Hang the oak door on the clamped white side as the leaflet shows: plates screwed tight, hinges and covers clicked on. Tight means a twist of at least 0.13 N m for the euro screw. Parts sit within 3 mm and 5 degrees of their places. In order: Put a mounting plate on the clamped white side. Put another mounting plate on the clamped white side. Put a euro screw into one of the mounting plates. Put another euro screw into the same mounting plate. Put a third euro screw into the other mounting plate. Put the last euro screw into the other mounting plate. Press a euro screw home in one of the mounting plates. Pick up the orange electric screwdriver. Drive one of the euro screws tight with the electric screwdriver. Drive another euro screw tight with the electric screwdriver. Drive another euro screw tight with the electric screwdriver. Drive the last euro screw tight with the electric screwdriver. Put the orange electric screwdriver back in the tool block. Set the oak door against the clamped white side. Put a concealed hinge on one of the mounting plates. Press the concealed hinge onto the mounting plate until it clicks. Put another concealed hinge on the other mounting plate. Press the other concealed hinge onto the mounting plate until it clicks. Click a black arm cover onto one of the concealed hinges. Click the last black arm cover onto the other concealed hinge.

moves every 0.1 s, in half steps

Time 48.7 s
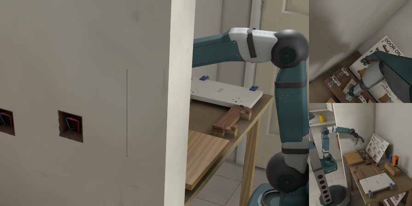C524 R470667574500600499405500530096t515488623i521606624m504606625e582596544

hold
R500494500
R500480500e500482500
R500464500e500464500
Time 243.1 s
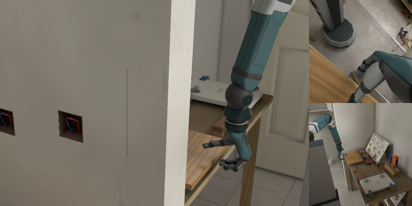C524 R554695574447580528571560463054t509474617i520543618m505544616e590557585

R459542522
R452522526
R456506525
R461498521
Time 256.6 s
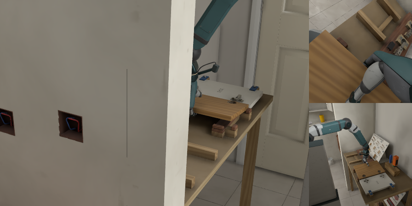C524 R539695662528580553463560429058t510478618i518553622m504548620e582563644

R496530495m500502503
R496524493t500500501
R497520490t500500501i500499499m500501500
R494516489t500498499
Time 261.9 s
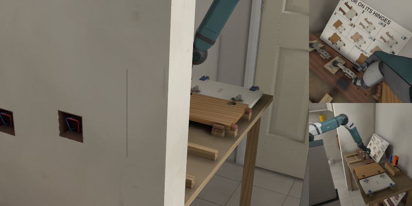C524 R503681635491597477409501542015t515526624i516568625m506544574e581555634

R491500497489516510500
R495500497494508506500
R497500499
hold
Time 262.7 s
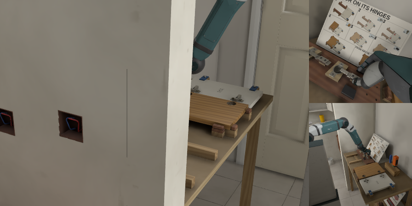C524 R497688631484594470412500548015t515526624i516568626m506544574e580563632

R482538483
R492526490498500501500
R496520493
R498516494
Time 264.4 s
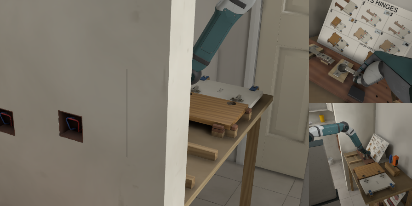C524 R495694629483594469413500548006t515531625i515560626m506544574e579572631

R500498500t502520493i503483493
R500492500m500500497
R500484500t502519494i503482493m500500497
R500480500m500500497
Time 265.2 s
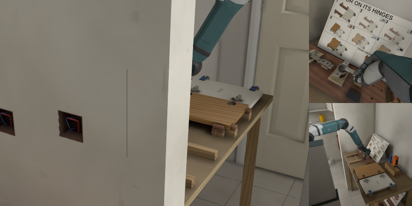C524 R495685629483594470412500548003t515533624i516560625m507544567e579564631

R503470543507498496500
R503482549506500494500m500500497
R503490543504500494500
R502494527503500497500
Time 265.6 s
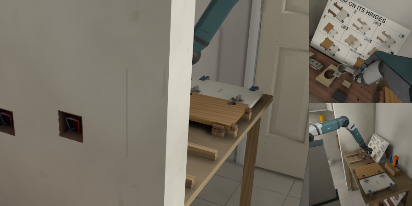C524 R496681639487596474412501548003t515533624i516560625m507544564e580559635

R501498510
hold
hold
hold
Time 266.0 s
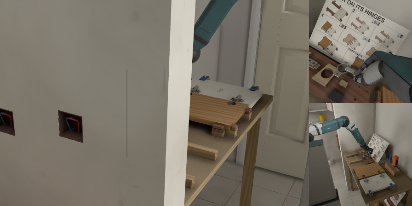C524 R496681640487596474412501548003t515533624i516560625m507544564e580559636

B495500500
B485500500
B474500500
B465500499
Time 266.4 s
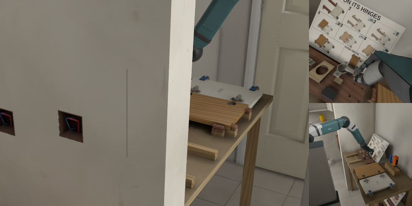C524 R500681647487596475412501548003t515533624i516560625m507544564e583559641

B456500499
B448500499
B441500499
B436500499
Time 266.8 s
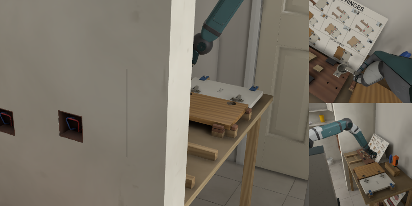C524 R511681667487596475412501548003t515533624i516560625m507544564e593559660

B432500499
B431500499
B431500499
B433500499
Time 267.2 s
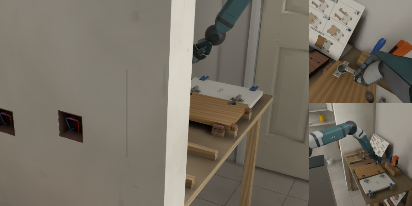C524 R525681693487596474413501548003t515533624i516560625m507544564e607559686

B436500499
B441500499
B447500499
B455500499
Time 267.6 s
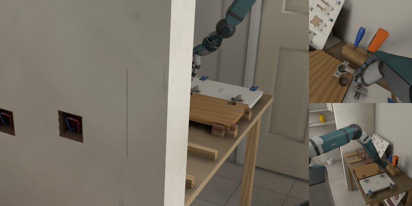C524 R537681715487596474413501549003t515533624i516560625m507544564e620559708

B464500500
B473500500
B484500500
hold
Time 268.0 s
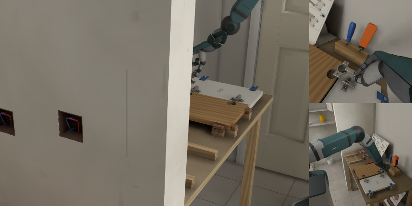C524 R542681724487596474413501549003t515533624i516560625m507544564e626559719

hold
hold
hold
hold
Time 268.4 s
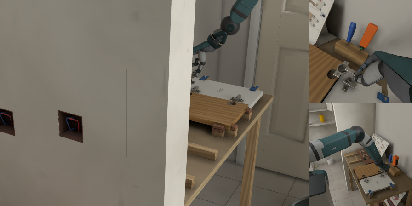C524 R541681724487596474413501549003t515533624i516560625m507544564e626559719

hold
hold
hold
hold
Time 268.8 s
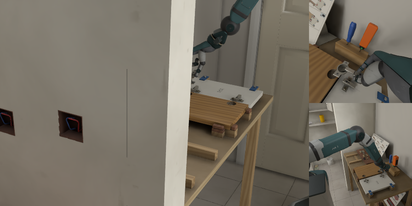C524 R541681723487596474413501549003t515533624i516560625m507544564e626559719

R503508482497500505500
R504516467496500508500
R503522465496500508500
R503522476496502506500
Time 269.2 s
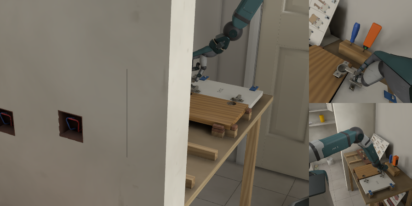C524 R542684718483595473413498549003t515533624i516560625m507544564e625561716

R502520487
R501516496
R501510497
hold
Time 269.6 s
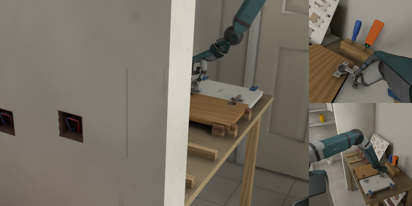C524 R542687717482594471413498549003t515533624i516560625m507544564e625565716

hold
hold
hold
R500502500501500502500
R501502502
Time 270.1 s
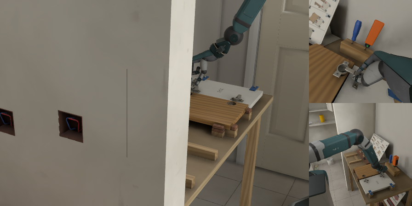C524 R542687717481594472413498549003t515533624i516560625m507544564e625565716

R501504502
R500506500
R500506500
R499504498
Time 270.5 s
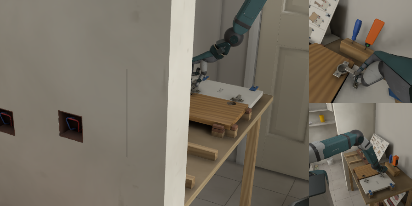C524 R542688717481594472413497549003t515533624i516560625m507544564e625566716

R499504498
R499504498
R499504498
R499502496
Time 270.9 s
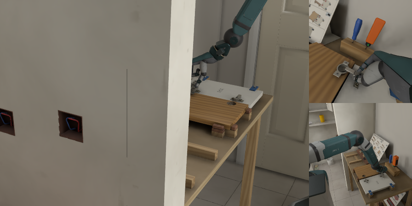C524 R542689717481594472413497549003t515533624i516560625m507544564e625567716

R499504498
R500508500
R500510500
R500510500
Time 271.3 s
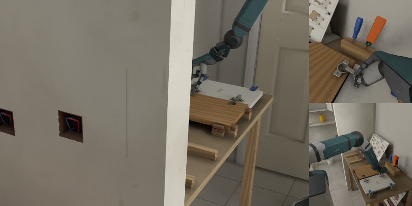C524 R542691717481594471413497549003t515534624i516560625m507544564e624568716

R500510500
R500510500
hold
R498506501
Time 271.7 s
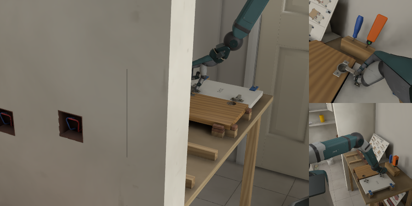C524 R542692716481594471413497549003t515533624i516559625m507544564e624570716

hold
hold
R500500500
hold
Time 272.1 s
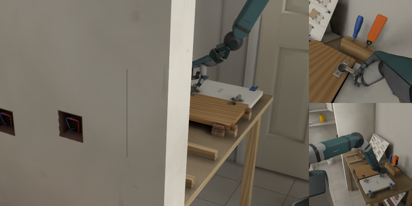C524 R542692716481594471413497549003t515533624i516559625m507544564e624570716

hold
hold
R500500500
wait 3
Rt502518494i503483494m500501499
Rt501509498i501492498
R498502501t500499500i500501500m500499500
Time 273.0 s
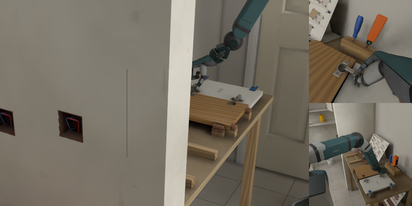C524 R542692716481594472413497549004t515533624i516560626m507545563e624570716

Rt500497500i500502500m500499501
R500498500t500496500i500504500
R500490500t500494500i500507500m500500502
R501480502m500499505
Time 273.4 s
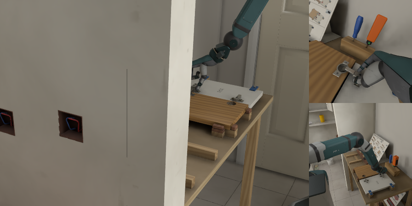C524 R542692717481594472413497549010t515529625i516564626m507544564e624569716

R501474504m500500504
R498474507t500499500m499500507
R495482518500502500500
R496494527500504500500m500500505
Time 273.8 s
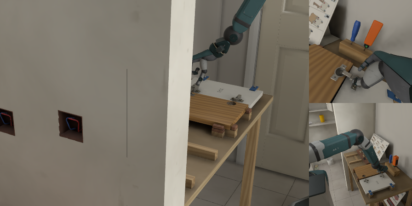C524 R541687719481594472413497550015t515525625i516568626m506543571e625565717

R495498531500506500500
R497502530500506500500m500500502
R499506521
R499512511500502500500
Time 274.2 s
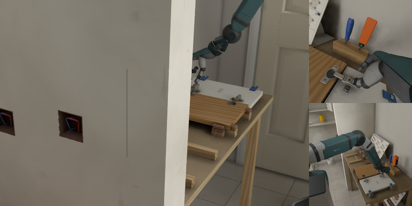C524 R540687724480594472415497553015t515525625i516568626m506543574e625566719

R499514504
R501514502
R501516502
R500520500
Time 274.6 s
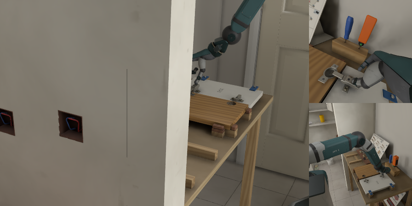C524 R540688725479594472416497553015t516525625i516568626m506543574e625568720

R500524500
R500526500t499501500
hold
hold
